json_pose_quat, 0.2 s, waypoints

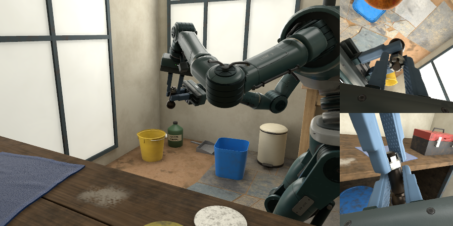R 488 231 164, 49 87 -1, 81 -45 38, 20. L 476 237 193, 30 -25 -92, 89 42 18, 24. Camera 11 1098 382, 47 -84 -28, -87 -49 -1
{"right": {"position": [0.488, 0.231, 0.164], "rotation": [0.231, -0.534, -0.469, -0.664], "gripper": 0.020}, "left": {"position": [0.476, 0.237, 0.193], "rotation": [0.197, 0.537, 0.820, -0.021], "gripper": 0.024}}

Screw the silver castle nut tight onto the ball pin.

{"right": {"position": [0.487, 0.231, 0.165], "rotation": [0.231, -0.533, -0.469, -0.665], "gripper": 0.000}, "left": {"position": [0.475, 0.237, 0.193], "gripper": 0.000}}
